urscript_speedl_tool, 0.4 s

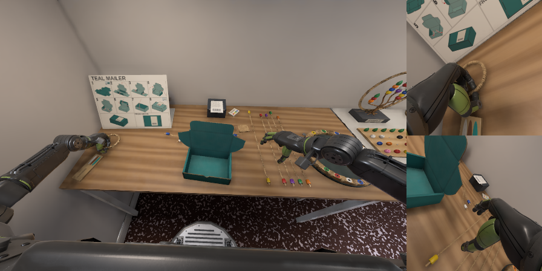R 285 474 312, -8 99 14, -46 -16 87, 82, tips 15 -2 125, 24 95 126, 6 95 126, -10 40 66, -21 39 60. L -522 617 429, 0 100 3, 11 3 -99, 2, tips 18 -30 106, 19 -51 108, 6 -44 66, -10 -40 59, -21 -40 53. Base. Head 2 50. Camera 1417, 0 77 64, 100 0 0

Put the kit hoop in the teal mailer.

speedl(in_tool([0.000, 0.000, 0.000, 0.00, 0.00, 0.00]), a=5) # right
rq_move(38) # right
set_thumb([0.000, 0.000, 0.000]) # right
set_index([0.000, 0.000, 0.000]) # right
set_middle([0.000, 0.000, 0.000]) # right
set_ring([0.000, 0.000, 0.000]) # right
set_little([0.000, 0.000, 0.000]) # right
speedl(in_tool([0.003, 0.000, -0.181, 0.00, 0.00, 0.00]), a=5) # left
rq_move(255) # left
set_thumb([0.000, 0.000, 0.000]) # left
set_index([0.000, 0.000, 0.000]) # left
set_middle([0.000, -0.003, -0.008]) # left
set_ring([0.000, -0.002, -0.004]) # left
set_little([-0.001, -0.002, -0.003]) # left
set_base([0.000, 0.000, 0.000])
set_head([0.00, 0.00])
